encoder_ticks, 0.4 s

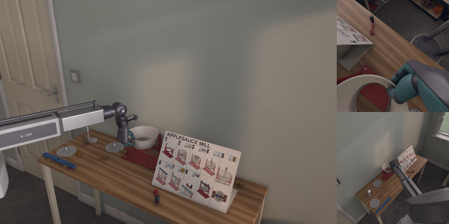R joints -1 89 189 -5 -81 157, 784 -10 163, 65 18 -73, -64 -38 -67, 2, tips 15 38 122, 21 55 121, 7 55 123, -12 48 117, -28 52 107. Torso joints 697. Base. Camera 137 -1275 995, 53 74 -41, 82 -57 1
2040,3057,189,1995,1127,3835,2,15,38,122,21,55,121,7,55,123,-12,48,117,-28,52,107,697,0,0,2048

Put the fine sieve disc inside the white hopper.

2040,3057,189,1995,1127,3835,27,15,27,122,21,69,123,5,68,123,-12,66,119,-28,71,108,697,0,0,2048
